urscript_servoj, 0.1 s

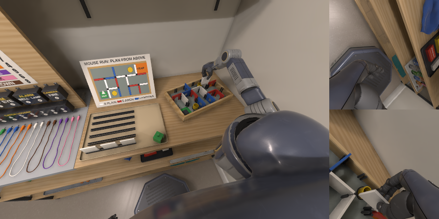R joints 69 70 -61 60 62 -64 -28, 562 -573 995, 2 -23 -97, 100 9 0, 4, tips 15 38 125, 24 57 125, 6 56 126, -10 40 64, -21 39 58. L joints 2 -24 61 66 53 -98 -2, 98 250 686, 6 -99 -14, -40 -15 90, 96, tips 15 12 123, 21 -106 124, 4 -106 125, -13 -107 122, -28 -104 102. Torso joints 613. Base. Head -25 52. Camera 100 -33 1466, 55 -26 -79, -42 -91 0
servoj([1.2051, 1.2300, -1.0733, 1.0500, 1.0840, -1.1184, -0.4840]) # right
rq_move(245) # right
set_thumb([0.015, 0.038, 0.125]) # right
set_index([0.024, 0.057, 0.125]) # right
set_middle([0.006, 0.056, 0.126]) # right
set_ring([-0.010, 0.040, 0.064]) # right
set_little([-0.021, 0.039, 0.058]) # right
servoj([0.0275, -0.4184, 1.0660, 1.1474, 0.9280, -1.7063, -0.0285]) # left
rq_move(0) # left
set_thumb([0.015, 0.012, 0.123]) # left
set_index([0.021, -0.106, 0.124]) # left
set_middle([0.004, -0.106, 0.125]) # left
set_ring([-0.013, -0.107, 0.122]) # left
set_little([-0.028, -0.104, 0.102]) # left
set_torso([0.613])
set_base([0.000, 0.000, 0.0000])
set_head([-0.4345, 0.9135])

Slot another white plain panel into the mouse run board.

servoj([1.2044, 1.2228, -1.0766, 1.0464, 1.0834, -1.1113, -0.5039]) # right
rq_move(254) # right
set_thumb([0.015, 0.040, 0.124]) # right
set_index([0.024, 0.056, 0.125]) # right
set_middle([0.006, 0.054, 0.125]) # right
set_little([-0.022, 0.039, 0.059]) # right
set_base([0.000, 0.000, 0.0003])
